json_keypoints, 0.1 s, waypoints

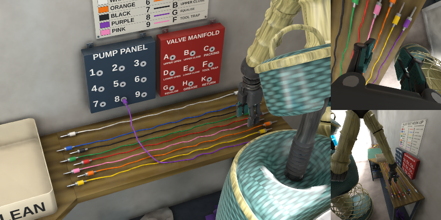R 554 -337 915, 0 -6 -100, -100 2 0, 56. Base. Camera -369 601 2007, 65 -40 -64, -52 -86 1
{"arm": {"points": [554.3, -329.2, 1035.2, 592.0, -337.4, 915.4, 516.0, -335.7, 915.5]}, "base": [0.0, 0.0, 0.000]}

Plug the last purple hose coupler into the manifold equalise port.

{"arm": {"points": [520.4, -376.7, 1004.3, 557.3, -386.8, 884.3, 481.5, -379.8, 884.6]}, "base": [-0.6, 0.0, 0.000]}
